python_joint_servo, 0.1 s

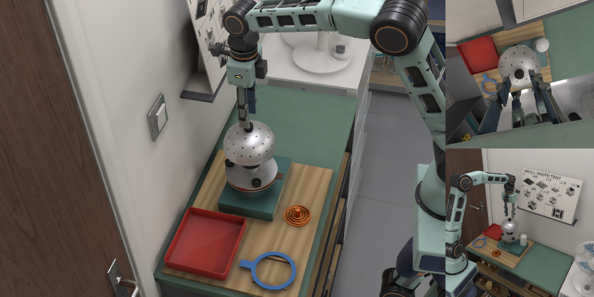R joints -4 22 -22 87 9 72 -13, 525 -109 1180, 1 0 -100, -12 -99 0, 46. Torso joints 436. Base. Camera 257 1007 2188, 21 -68 -70, -97 -22 -8
arm.servo_j([-0.072, 0.391, -0.390, 1.513, 0.157, 1.262, -0.219])
arm.gripper.move(0.046)
torso.move(0.436)
base.move(0.000, 0.000, 0.000)

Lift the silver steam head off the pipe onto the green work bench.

arm.servo_j([-0.070, 0.404, -0.385, 1.550, 0.162, 1.214, -0.223])
